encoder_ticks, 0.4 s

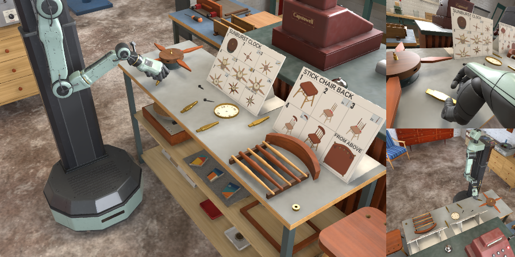R joints -78 -11 128 -2 -72 39, 144 442 31, -29 30 -91, 69 72 2, 16, tips 22 32 129, 23 81 131, 8 53 90, -13 48 80. Torso joints 582. Base. Camera 1906 -342 1105, -70 39 -60, 52 85 -5
1163,1919,3505,2023,1225,2495,16,22,32,129,23,81,131,8,53,90,-13,48,80,582,0,0,2048

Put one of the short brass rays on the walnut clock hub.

1125,1918,3445,1994,1285,2544,16,23,31,129,23,82,130,8,53,89,-13,48,80,582,0,0,2048
